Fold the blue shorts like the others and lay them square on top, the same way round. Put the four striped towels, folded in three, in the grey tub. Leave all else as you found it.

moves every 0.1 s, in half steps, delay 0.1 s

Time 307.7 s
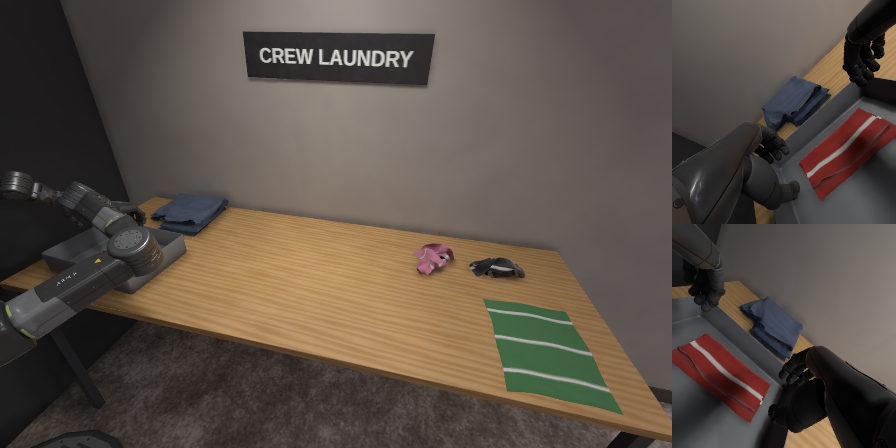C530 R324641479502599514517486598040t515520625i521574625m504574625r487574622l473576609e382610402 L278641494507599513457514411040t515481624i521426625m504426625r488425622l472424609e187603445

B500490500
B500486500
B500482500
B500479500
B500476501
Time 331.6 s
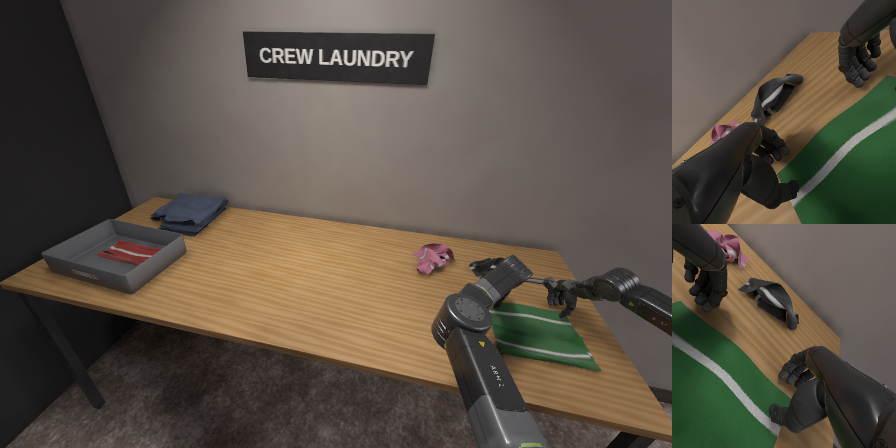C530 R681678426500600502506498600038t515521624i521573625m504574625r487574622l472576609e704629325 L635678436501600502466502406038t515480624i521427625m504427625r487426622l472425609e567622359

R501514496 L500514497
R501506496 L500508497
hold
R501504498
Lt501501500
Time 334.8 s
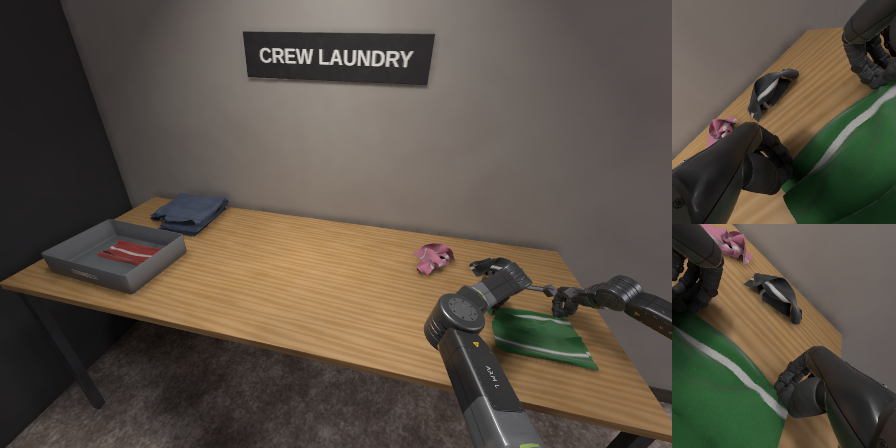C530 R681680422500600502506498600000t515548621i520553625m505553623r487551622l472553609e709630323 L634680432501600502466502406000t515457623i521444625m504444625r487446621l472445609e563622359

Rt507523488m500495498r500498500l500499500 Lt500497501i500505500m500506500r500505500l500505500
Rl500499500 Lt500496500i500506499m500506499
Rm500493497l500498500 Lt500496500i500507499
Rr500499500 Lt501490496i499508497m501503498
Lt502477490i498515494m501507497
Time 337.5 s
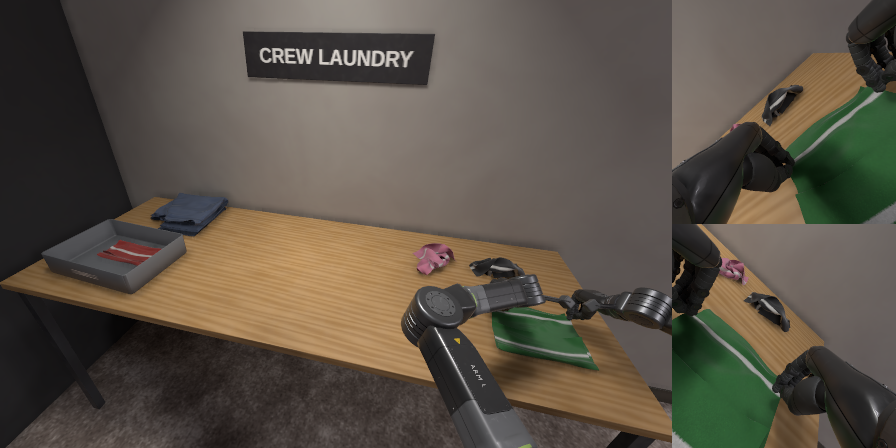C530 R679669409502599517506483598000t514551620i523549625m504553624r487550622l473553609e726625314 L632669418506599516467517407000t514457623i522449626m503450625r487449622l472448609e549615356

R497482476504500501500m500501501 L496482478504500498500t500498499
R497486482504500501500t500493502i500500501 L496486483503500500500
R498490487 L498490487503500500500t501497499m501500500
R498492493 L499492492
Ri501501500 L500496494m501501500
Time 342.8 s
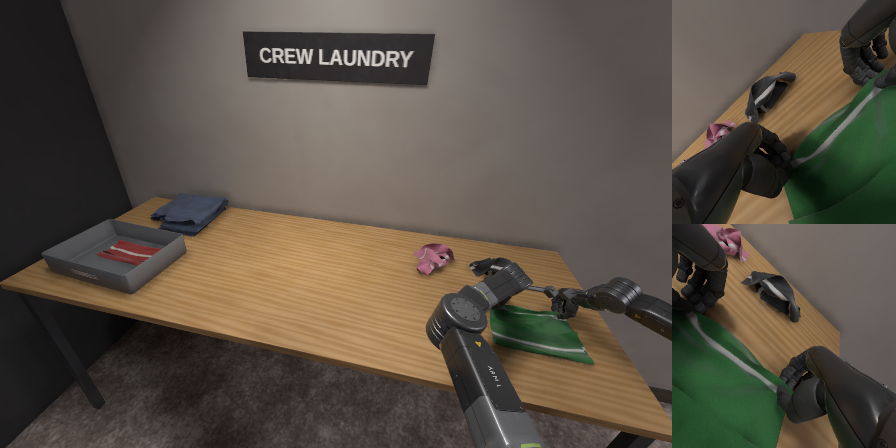C530 R681681421500600503509497600000t516546618i520560623m504562623r487564622l473566609e711630323 L635681432501600503463503407000t517454619i521440623m504438624r487439622l472436610e564622359

R501498493t502513494i500487496m500494499r500496500l500496500 L497500492t500494498i500508498m500504499
R501498493t502514494i500486496 L497500492t500490496i500510497m500506498r500502500l501502500
R499498492t502516493i499485495m500493498r500498500l500498500 L497502492t501488495i499512496m500506498r500502500
R499500492t502517492i499484495m501493498r500497500l500497500 L498502493t501485493i499514495m501507498l500502500
R499500492t502518491i499483494m501492498 L498502493t501483491i499516494m501507498r500502500
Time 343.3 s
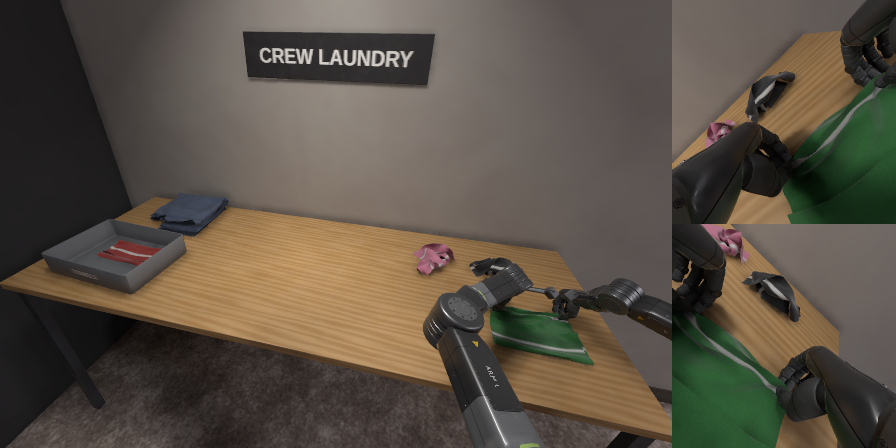C530 R681681420500600503509497600000t517546619i521560624m504560624r487559622l472561609e712630322 L635680430501600503463503407000t517453619i521440624m504441624r487442622l473440610e562622359

R501500493r500498500l500498500 L497502492t501483491i500517494r500502500l500502500
Rm500492497r500498500l500498500 L497502495t501484492m500506498
R501500496t501517492i499484494r500498500 Lt501486493i499516494r500502500l500502500
Rt501515493i499485494l500498500 Lt501490496i499514495l500502500
Rt502518492i499483494m500492497 Lt501487494i499516494m500505498r500502500
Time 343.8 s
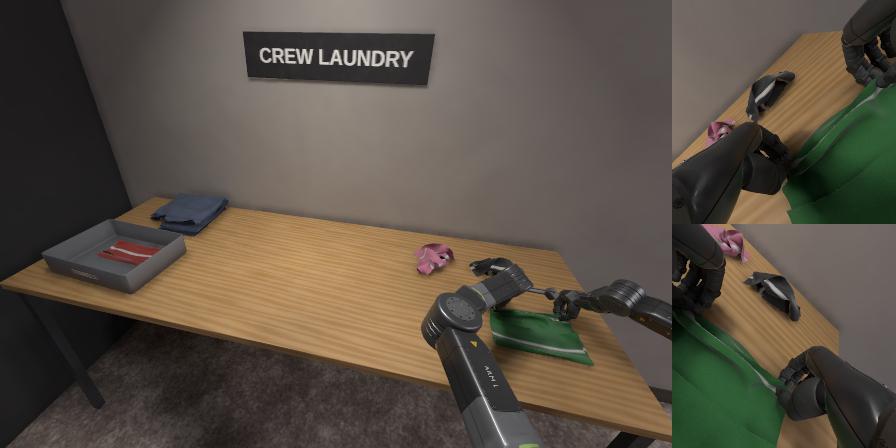C530 R681680419500600503509497600000t517546620i521560625m504559625r487555622l472557610e713630321 L634680430501600503463503407000t517449618i521441625m504444623r487445622l472443610e561621359

Rt502520490i499482493m501491497r500499500 Lt502484492i499518493m500506498l500502500
Rt502521489i499481492m501491496 L498502496t502483491i498519493m500507498r500502500
Rt502522488i500480492m501490496r500499500l500499500 Lt502482490i498519492
Li499519492m501506498r500502500l500501500
Rr500499500 Li500520492m501506497l500502500
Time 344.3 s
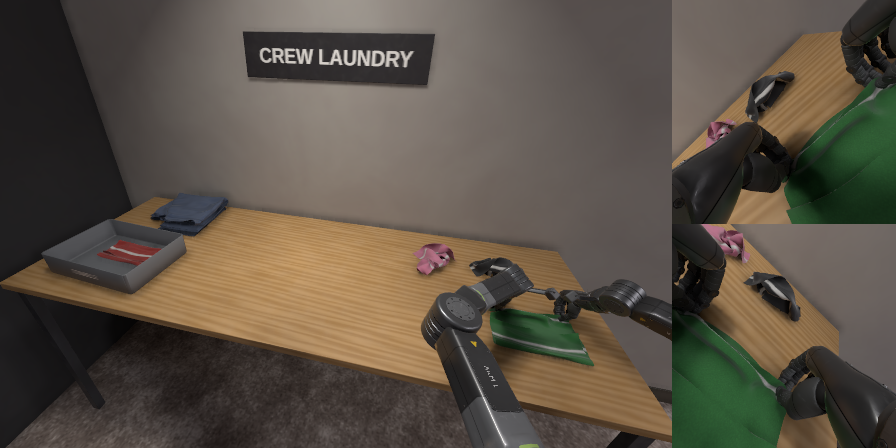C530 R681680419500600503509497600000t517546621i521560625m504558625r487553622l472555610e713630321 L634680429501600503463503407000t516448619i519442625m504447624r487448622l472445610e561621359

Rt502523488 Lt503482490
Rm500489495l500499500
Rr500499500 Lr500501500
Ri496480492 Lm501506497
hold
Ri498479491
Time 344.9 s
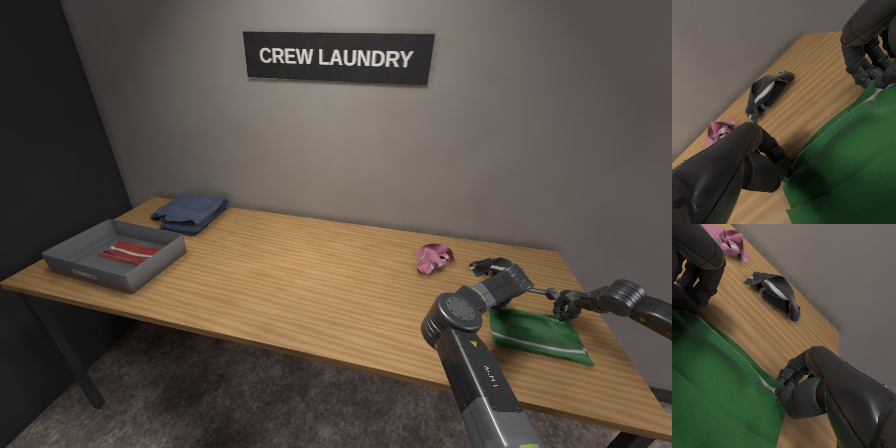C530 R680680419500600503509497600000t517546621i520560626m503558625r487552622l472554610e713630321 L634680429501600503463503407000t515448619i516442626m504448624r487450622l472447610e561621359

R503502497t503524487 Li503521491l500501500
hold
Rt501524487r500499500l500499500
hold
R498500496i494480492
L498500496500500500500
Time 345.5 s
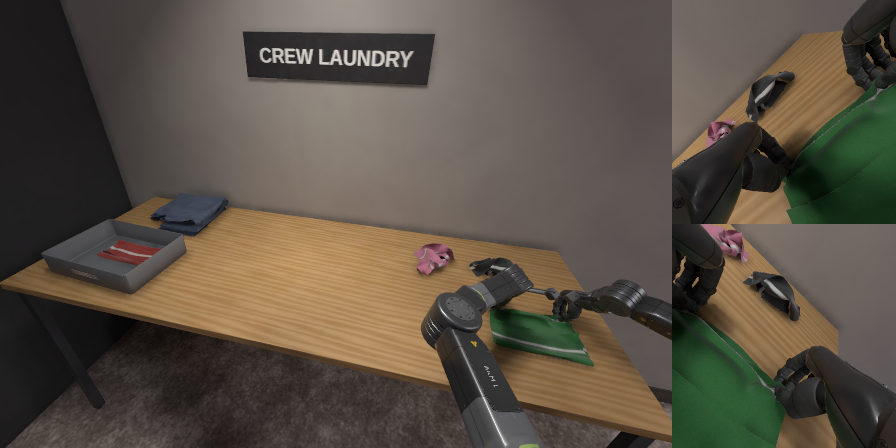C530 R681680419500600503509497600000t518546621i525559626m503558625r487551622l472553610e714630321 L634680429501600503463503407000t515448619i517442626m504447624r487450622l472448610e561621359

R499496492 L498498493
R501492490501502498500i499479491m501489495 L498494490501500498500
R501488487503500500500 L498488487503500500500
R498484485504500501500 L495484485504500498500
R496482483506500500500t505525487 L496482483504500498500
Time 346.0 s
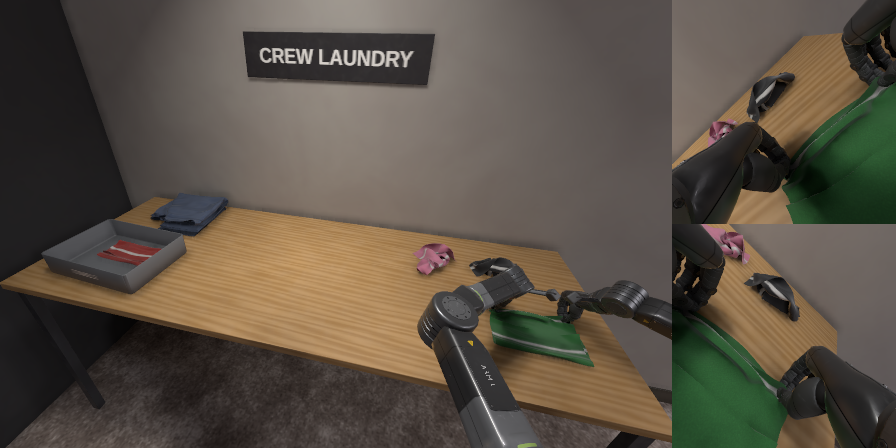C530 R680679417501600504509496599000t514545621i516559626m503557625r487551622l472553609e715629320 L634679428502600504463505407000t516448619i517442626m504447624r487450622l472448610e559621358

R496482483 L497482482504500498500
R496484483503500500500 L498482485
R499486486503500500500 L496486486503500500500
R498488487503500500500i504478491 L498488487503500500500
R498490490 L498492490e497492497
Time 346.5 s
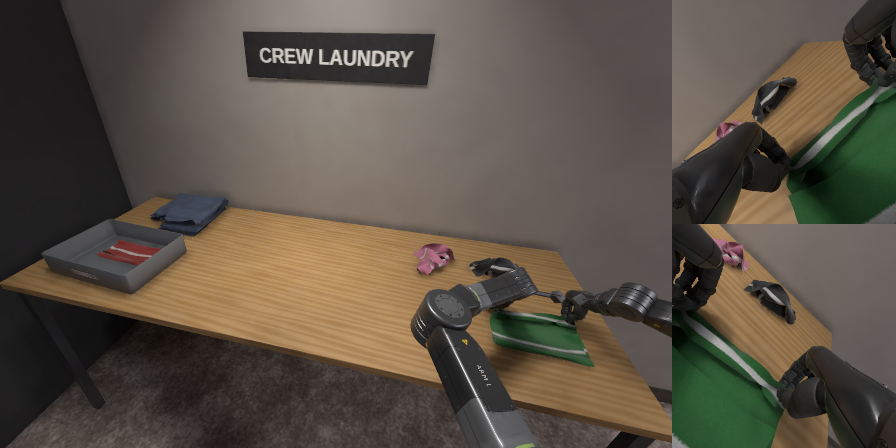C530 R680675413501600508510492599000t514546621i516559626m503557625r487551622l472553609e720627318 L633675424503600508463508407000t516448619i517442626m504447624r487450622l472448610e555618357

Rm502489495r500499500 L500492494501500498500
R500496497l500499500
L500498497
R500498497
hold
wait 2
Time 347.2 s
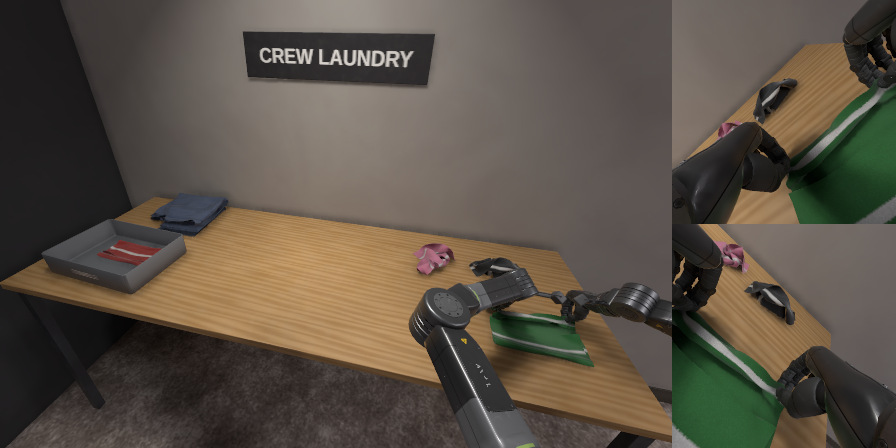C530 R679674413501600508510492599000t516546621i519559626m504557626r487550622l472552609e720626317 L633675424503600508463509407000t516448619i517442626m504447624r487450622l472448610e554617357

R500492497503500500500 L500492497
R500486494 L500486497503500500500
R497480492506502500500 L498478496504502498500
R496476489506502500500 L498476493505502497500
R496472486507502501500 L497472492507502498500
R496470486508502499500 L496472489507502498500
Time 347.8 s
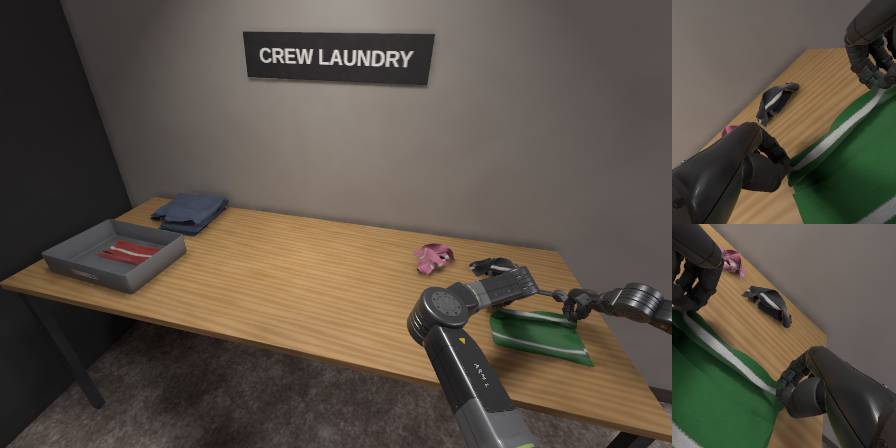C530 R679671411501599511510489599000t516546621i519559626m504557626r487550622l472552609e722625316 L633671423505599511463512408000t516448619i517442626m504447624r487450622l472448610e552616356

R495476482508502499500 L495476488508502497500
R494482479508500499500 L495482485508500497500
R494490479508500499500 L495490485508500497500
R494496479508500499500 L496496483508500497500
R494504476507500498500 L494504479507500498500e487500497
